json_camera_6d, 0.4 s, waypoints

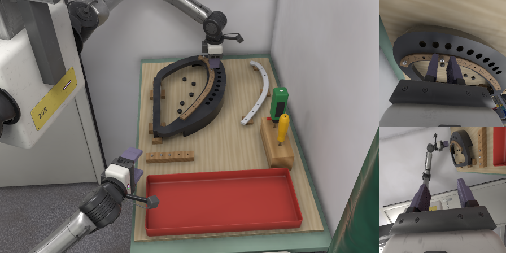R -145 95 1119, 37 -54 75, -3 81 59, 60. L 96 -251 1674, 2 73 69, 5 69 -73, 22. Base. Camera 1084, -2 -72 -69
{"right": {"position": [-0.145, 0.095, 1.119], "rotation": [0.928, 0.245, -0.282, -0.032, 0.805, 0.592], "gripper": 0.060}, "left": {"position": [0.096, -0.251, 1.674], "rotation": [0.999, -0.044, 0.023, 0.047, 0.687, -0.725], "gripper": 0.022}, "base": [0.000, 0.000, 0.000]}

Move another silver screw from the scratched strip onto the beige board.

{"right": {"position": [-0.145, 0.095, 1.120], "rotation": [0.928, 0.244, -0.282, -0.032, 0.805, 0.593], "gripper": 0.060}, "left": {"position": [0.097, -0.236, 1.687], "rotation": [0.999, -0.046, 0.022, 0.048, 0.689, -0.723], "gripper": 0.022}, "base": [0.000, 0.000, 0.000]}
